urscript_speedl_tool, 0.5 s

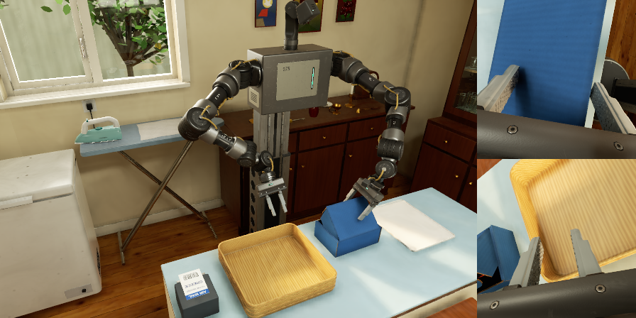R 150 799 1080, 30 73 -62, -95 24 -18, 35. L 461 836 1139, -51 86 -7, -38 -14 91, 88. Base. Camera 1795, -1 47 89, 100 1 0

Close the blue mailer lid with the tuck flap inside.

speedl(in_tool([0.083, 0.193, 0.021, 0.02, 0.19, 0.69]), a=5) # right
rq_move(162) # right
speedl(in_tool([-0.004, -0.008, 0.007, 0.13, 0.00, 0.07]), a=5) # left
rq_move(84) # left
set_base([0.000, 0.000, 0.000])
